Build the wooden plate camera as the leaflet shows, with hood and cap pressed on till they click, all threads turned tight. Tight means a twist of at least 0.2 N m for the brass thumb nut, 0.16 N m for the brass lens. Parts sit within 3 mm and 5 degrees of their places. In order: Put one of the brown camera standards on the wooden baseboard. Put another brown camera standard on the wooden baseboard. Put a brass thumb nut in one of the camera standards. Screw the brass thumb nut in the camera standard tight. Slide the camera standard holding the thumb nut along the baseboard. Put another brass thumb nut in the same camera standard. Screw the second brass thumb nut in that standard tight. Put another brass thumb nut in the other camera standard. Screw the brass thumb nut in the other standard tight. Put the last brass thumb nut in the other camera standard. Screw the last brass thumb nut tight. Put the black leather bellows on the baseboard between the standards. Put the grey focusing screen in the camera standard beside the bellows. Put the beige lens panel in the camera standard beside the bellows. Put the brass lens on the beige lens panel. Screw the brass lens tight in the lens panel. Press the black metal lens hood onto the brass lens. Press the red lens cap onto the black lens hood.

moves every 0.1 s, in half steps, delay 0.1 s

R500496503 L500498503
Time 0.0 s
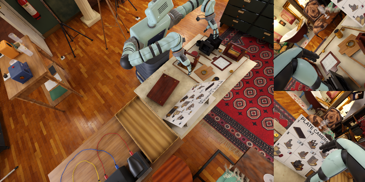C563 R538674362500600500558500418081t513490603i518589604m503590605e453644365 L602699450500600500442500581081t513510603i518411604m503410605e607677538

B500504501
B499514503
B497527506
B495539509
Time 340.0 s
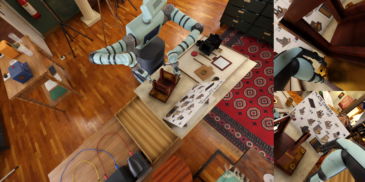C563 R473695362500600500577500436081t513490603i518589604m503590605e385661398 L535747389500600500455500590004t499471605i526447606m506462558e579690461

Lt507507500i493493500
Lt513508500i487493500
Lt514506500i487495500
Lt510500499i492500499
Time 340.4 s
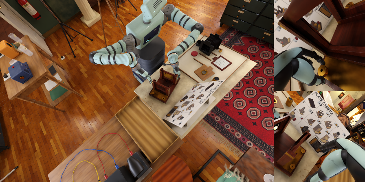C563 R473695362500600500577500436081t513490603i518589604m503590605e385661398 L535747389500600500455500590012t504476605i520440605m506462558e579690461

Lt505494498i497507499
Lt501489498i500512499
Lt498489498i501512498
hold
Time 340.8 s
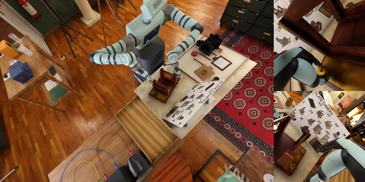C563 R473695362500600500577500436081t513490603i518589604m503590605e385661398 L535747389500600500456500590011t513475604i513441605m506462558e579690461

Lt497490497i502511497
Li503511497
Lt497489497i505511497
Lt496488498i505512497
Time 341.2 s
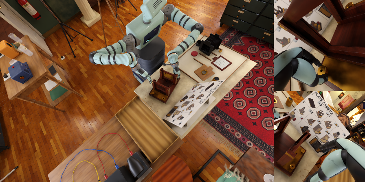C563 R473695362500600500577500436081t513490603i518589604m503590605e385661398 L535747389500600500455500590009t511474604i513442605m506462558e579690461

Lt496487498i504512497
Lt498486498i503513497
Lt499486498i501513497
Lt496496500i503504500
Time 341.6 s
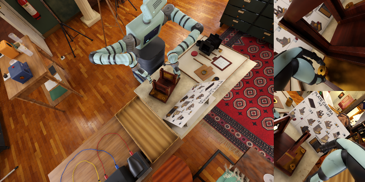C563 R473695362500600500577500436081t513490603i518589604m503590605e385661398 L535747389500600500455500590005t503471604i522445605m506462558e579690461

Lt496499500i503501500
L500498503t495501500i504499500
Lt498503500i502498500
Lt504506500i497494500
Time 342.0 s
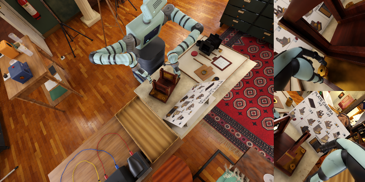C563 R474695362500600500577500436081t513490603i518589604m503590605e385661398 L535747389500600500455500590004t497470604i526446605m506462558e579690461

Lt511508500i490493500
Lt515507500i486494500
Lt512503499i489498499
Lt507497499i495504499
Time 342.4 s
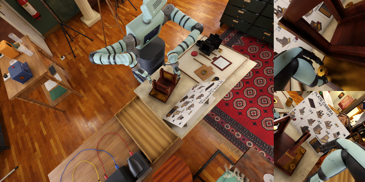C563 R473695362500600500577500436081t513490603i518589604m503590605e385661398 L535747389500600500455500590015t509478605i515439606m506462558e579690461

Lt503490498i500510498
Lt501488498i501512498
Lt498490498i502511498
Lt497490498i502511498
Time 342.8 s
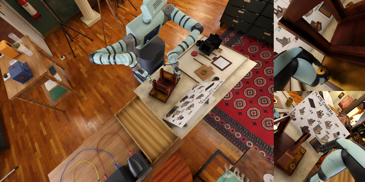C563 R474695362500600500577500436081t513490603i518589604m503590605e385661398 L535747389500600500455500590010t513474604i512442605m506462558e579690461

Lt497490497
Lt496489497i503512497
Lt496488497i504512497
Lt496487498i505513497
